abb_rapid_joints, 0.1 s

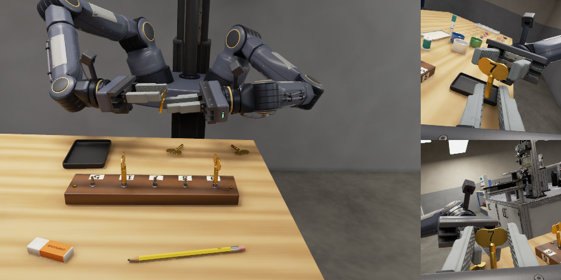R joints 21 66 24 69 66 67 55, 635 -32 151, 20 97 14, 97 -19 -12, 39. L joints 39 96 89 74 -39 46 124, 625 -3 121, 21 -97 -9, -93 -23 27, 16. Torso joints 449. Camera 1334 72 356, -91 2 -41, 0 100 7
T_ROB_R: MoveAbsJ [20.6,65.7,24.1,69.3,65.5,66.6,54.5], vmax, fine, tool0;
T_ROB_R: g_MoveTo 38.5;
T_ROB_L: MoveAbsJ [38.9,96.1,89.3,74.1,-39.0,45.7,124.2], vmax, fine, tool0;
T_ROB_L: g_MoveTo 16.0;
Set_torso [448.9];

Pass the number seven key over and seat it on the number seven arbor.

T_ROB_R: g_MoveTo 28.6;
T_ROB_L: MoveAbsJ [37.9,94.4,88.2,73.4,-39.5,46.2,124.9], vmax, fine, tool0;
